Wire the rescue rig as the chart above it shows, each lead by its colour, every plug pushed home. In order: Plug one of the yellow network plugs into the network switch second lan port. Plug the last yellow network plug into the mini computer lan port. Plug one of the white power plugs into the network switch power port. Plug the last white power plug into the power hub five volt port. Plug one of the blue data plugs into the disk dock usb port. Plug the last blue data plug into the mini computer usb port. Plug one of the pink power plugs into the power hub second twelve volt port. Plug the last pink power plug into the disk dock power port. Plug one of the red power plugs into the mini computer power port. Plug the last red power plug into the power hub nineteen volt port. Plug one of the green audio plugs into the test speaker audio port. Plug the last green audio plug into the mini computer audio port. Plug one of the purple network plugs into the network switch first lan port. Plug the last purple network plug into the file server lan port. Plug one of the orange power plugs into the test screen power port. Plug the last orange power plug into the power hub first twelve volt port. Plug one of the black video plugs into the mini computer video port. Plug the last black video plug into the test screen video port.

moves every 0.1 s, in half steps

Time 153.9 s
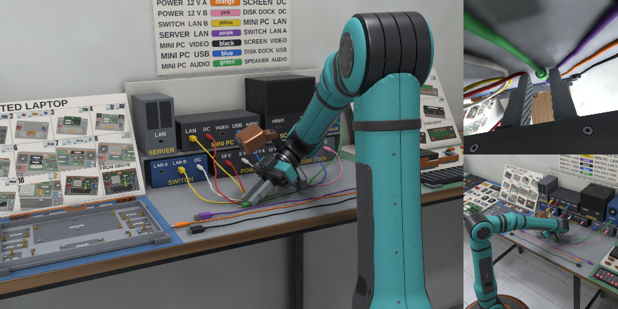C514 R505599530431556454556500417020

hold
hold
hold
hold
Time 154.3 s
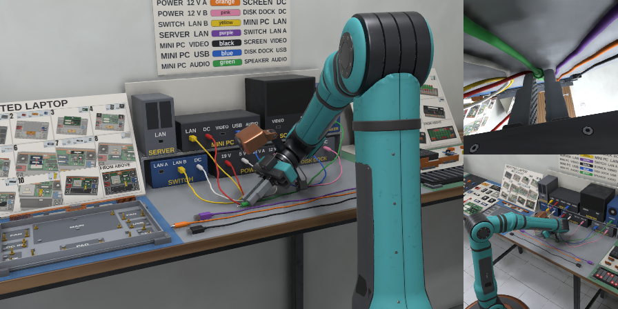C514 R505599530431556454556500417010

hold
R500488496500504500500
R500470496500510500500
R499440498500518500500
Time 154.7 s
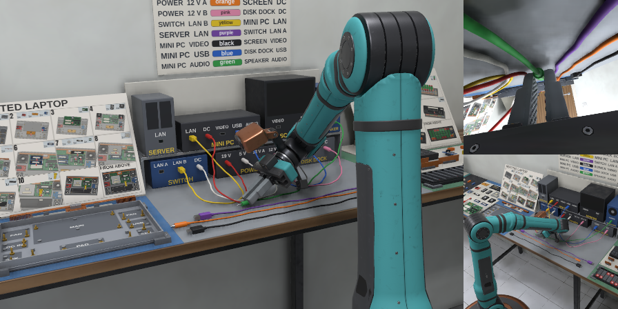C514 R505597530430556456554500416010

R502418504500528500500
R504416516500536500500
R508430525500540500500
R512452536500544500500
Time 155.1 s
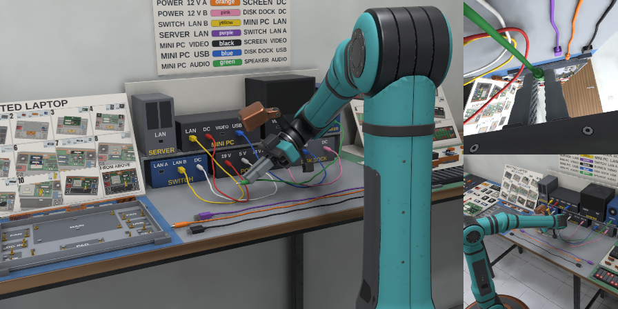C514 R505584533423556470536500407010

R515468542501544502500
R516474543501546502500
R516476545502544499500
R516474545502546499500
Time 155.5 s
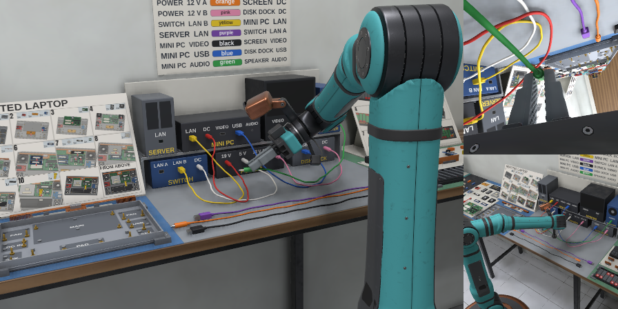C514 R508579541417555492510499400010

R516476543502544499500
R516476543502546499500
R518476544502546499500
R518474544502546499500
